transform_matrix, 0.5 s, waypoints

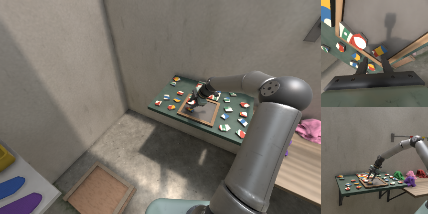R 659 -17 71, 26 34 -90, -92 -18 -34, 39. Camera 14 154 664, 72 4 -70, 5 -100 0
matrix: 0.283 -0.923 0.262 0.659 -0.921 -0.185 0.344 -0.017 -0.268 -0.339 -0.902 0.071; gripper: 0.039

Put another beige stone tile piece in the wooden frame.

matrix: 0.900 -0.405 0.164 0.659 -0.433 -0.876 0.213 -0.017 0.058 -0.263 -0.963 0.068
